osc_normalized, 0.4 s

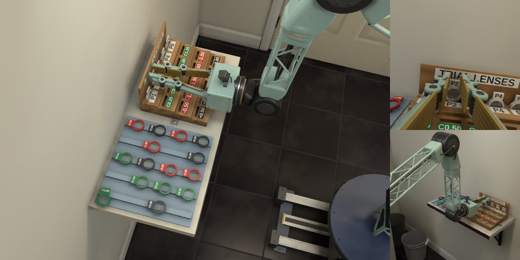R 1019 3 87, 100 -1 -5, -1 -100 0, 22. Base. Camera 784 750 1146, 7 -48 -87, -97 -24 6

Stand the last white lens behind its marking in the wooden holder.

[-0.005, 0.001, -0.079, -0.001, 0.063, 0.000, 0.86, 0.000, 0.000, 0.000]
